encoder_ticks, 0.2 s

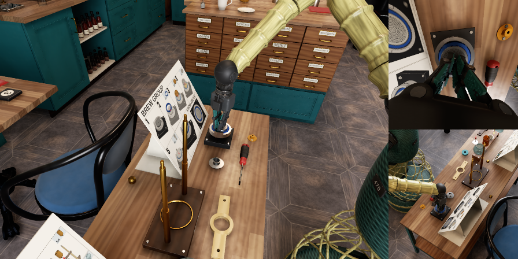R joints 141 47 22 119 109 55 162, 634 -339 86, 1 -1 -100, -89 45 -1, 9. Torso joints 499. Camera 613 496 718, 12 -77 -63, -98 -17 3
3647,2586,2301,3398,3292,2670,3897,9,499

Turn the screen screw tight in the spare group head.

3646,2587,2300,3397,3292,2670,3896,20,499
